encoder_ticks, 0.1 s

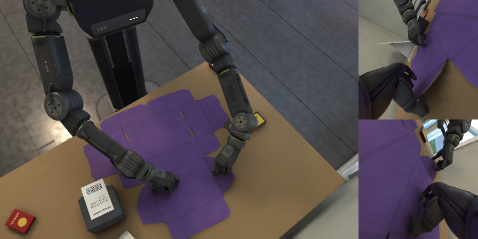R joints 47 16 -53 57 63 -42 -62, 647 -69 2, 40 -9 -91, 27 96 2, 25, tips 12 13 90, 13 65 91, 5 36 63, -9 34 56, -18 32 50. L joints 51 17 -42 39 90 -48 -93, 681 142 26, 40 -10 -91, -25 94 -21, 26, tips 13 -13 91, 13 -66 92, 5 -37 63, -8 -34 56, -18 -33 50. Torso joints 735. Base. Camera 903 -150 1038, -42 21 -88, 43 90 1
2581,2231,1446,2693,2759,1573,1344,25,12,13,90,13,65,91,5,36,63,-9,34,56,-18,32,50,2627,2247,1574,2497,3076,1505,986,26,13,-13,91,13,-66,92,5,-37,63,-8,-34,56,-18,-33,50,735,0,0,2048

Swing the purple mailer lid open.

2578,2223,1447,2671,2769,1583,1325,26,17,13,92,13,66,92,5,36,63,-9,34,55,-17,32,50,2627,2253,1572,2534,3071,1502,1027,26,14,-13,91,13,-66,92,5,-36,62,-9,-34,56,-18,-33,50,734,0,0,2048
